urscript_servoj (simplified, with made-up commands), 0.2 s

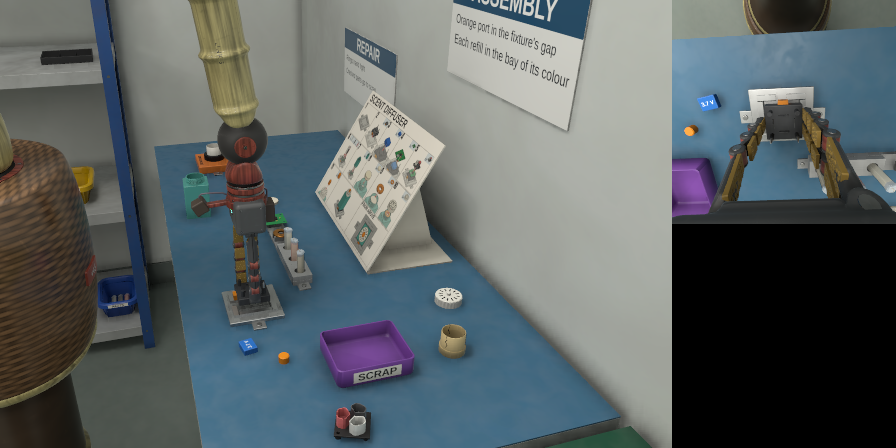R joints -7 29 40 103 -1 8 -3, 465 50 50, 0 0 -100, -18 98 0, 57. Torso joints 366. Base. Camera 505 -951 670, 10 89 -45, 99 -11 1
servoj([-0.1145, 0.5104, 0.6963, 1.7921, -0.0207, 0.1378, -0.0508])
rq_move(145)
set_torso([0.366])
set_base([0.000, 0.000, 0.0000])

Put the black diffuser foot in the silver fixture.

servoj([-0.1098, 0.5191, 0.7011, 1.7879, -0.0205, 0.1286, -0.0552])
rq_move(154)
